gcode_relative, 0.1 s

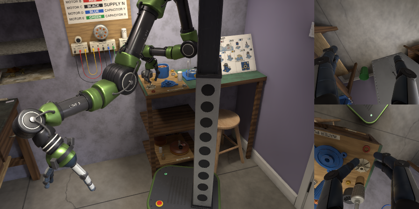R 257 -342 100, 0 0 -100, 71 71 0, 33, tips 0 -25 146, 12 24 147, -12 24 147. L 298 724 209, 0 0 -100, -100 0 0, 126, tips 0 75 145, 12 -74 147, -12 -74 147. Base. Camera -110 1235 806, 19 -85 -49, -98 -19 -5

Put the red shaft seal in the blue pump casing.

T1 G91 G1 X-1.3 Y0.3 Z-8.8 A0.0 B0.3 C-1.0 S32.6
